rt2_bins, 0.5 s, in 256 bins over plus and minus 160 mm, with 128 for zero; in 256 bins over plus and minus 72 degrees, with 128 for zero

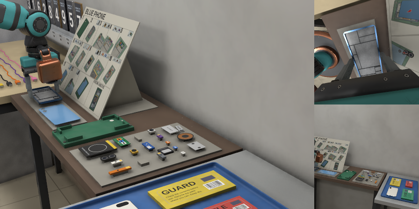R 528 -44 31, 0 0 -100, 96 -29 0, 76. Camera -235 -1386 504, 64 68 -34, 71 -70 -6

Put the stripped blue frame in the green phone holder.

0 113 51 142 128 128 165 89
